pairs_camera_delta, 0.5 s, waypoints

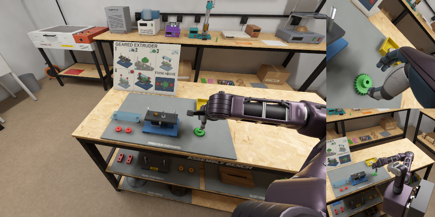R 164 60 553, 0 74 67, 18 -66 73, 44, tips 12 11 104, 20 67 105, 6 68 105, -9 34 55, -18 33 50. Base. Head -24 42. Camera 492, 0 -75 -67

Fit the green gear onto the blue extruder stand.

position x=+2 y=+34 z=+29 rotation rx=-0.1 ry=+0.0 rz=+0.0 grip=-7 thumb thumb_x=+0 thumb_y=+3 thumb_z=+0 index index_x=+0 index_y=-3 index_z=+0 middle middle_x=+0 middle_y=-3 middle_z=+0 ring ring_x=+0 ring_y=+0 ring_z=+0 little little_x=+0 little_y=+0 little_z=+0 | base forward=+0 left=+0 turn_left=+0.0 | head pan=+0.2 tilt=+0.1
